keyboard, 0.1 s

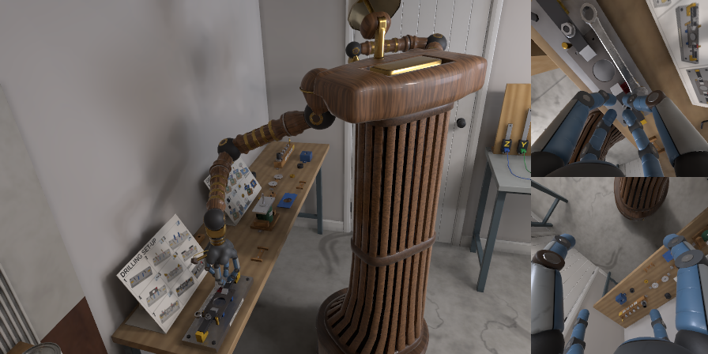R 423 664 2077, 1 100 0, -94 1 33, 195, tips 0 -110 179, 109 0 179, 0 109 179, -109 0 179. L -259 1073 1218, -1 100 0, -99 -1 16, 23, tips 0 21 179, 21 0 179, 0 -21 179, -22 0 179. Base. Camera 1195, -4 46 89, 100 8 0

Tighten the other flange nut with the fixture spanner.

L> d1 f2 w4 q8
